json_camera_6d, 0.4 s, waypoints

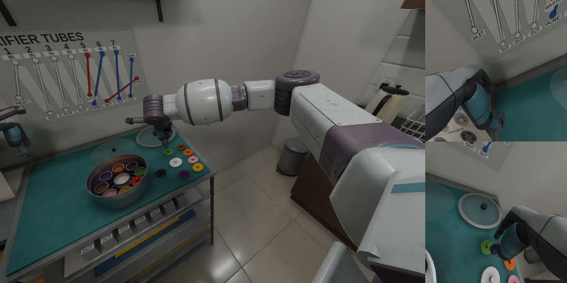R -220 2 780, 0 79 61, -7 -61 79, 5, tips 22 41 153, 23 78 155, 9 54 92. L -723 28 644, 0 78 62, 69 45 -56, 40, tips 22 -17 146, 22 -99 146, 8 -54 93. Base. Camera 1422, 0 -78 -62
{"right": {"position": [-0.220, 0.002, 0.780], "rotation": [-0.998, 0.040, -0.052, -0.066, -0.608, 0.791], "gripper": 0.005, "thumb": [0.022, 0.041, 0.153], "index": [0.023, 0.078, 0.155], "middle": [0.009, 0.054, 0.092]}, "left": {"position": [-0.723, 0.028, 0.644], "rotation": [0.721, -0.435, 0.540, 0.693, 0.448, -0.565], "gripper": 0.040, "thumb": [0.022, -0.017, 0.146], "index": [0.022, -0.099, 0.146], "middle": [0.008, -0.054, 0.093]}, "base": [0.000, 0.000, 0.000]}

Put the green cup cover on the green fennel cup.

{"right": {"position": [-0.218, 0.014, 0.795], "rotation": [-0.998, 0.037, -0.054, -0.066, -0.614, 0.787], "gripper": 0.005, "thumb": [0.022, 0.038, 0.154], "index": [0.024, 0.077, 0.155], "middle": [0.009, 0.054, 0.093]}, "left": {"position": [-0.723, 0.030, 0.645], "rotation": [0.721, -0.435, 0.540, 0.693, 0.446, -0.566], "gripper": 0.039, "thumb": [0.022, -0.017, 0.144], "index": [0.022, -0.099, 0.146], "middle": [0.008, -0.054, 0.094]}, "base": [0.000, 0.000, 0.000]}
